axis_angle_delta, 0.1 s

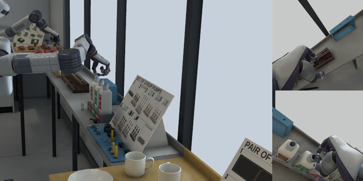R 597 -87 219, 0 1 -100, 100 0 0, 2, tips 17 34 106, 18 58 107, 7 44 70, -10 41 63, -21 40 56. L 419 424 313, 0 0 -100, -100 0 0, 23, tips 15 -21 124, 15 -73 126, 6 -43 74, -10 -40 66, -22 -39 59. Base. Camera 44 -1988 659, 36 90 -25, 93 -36 4

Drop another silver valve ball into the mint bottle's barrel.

right position: 0.0 0.0 -0.6; gripper: 0.0; thumb: 0.0 0.1 -0.1; index: 0.0 -0.1 -0.1; middle: 0.0 0.0 0.0; ring: 0.0 0.0 0.0; little: 0.0 0.0 0.0
left position: 0.0 0.1 0.0; gripper: 2.3; thumb: 0.0 0.0 0.0; index: 0.0 0.0 -0.1; middle: 0.0 0.0 0.0; ring: 0.0 0.0 0.0; little: 0.0 0.0 0.0
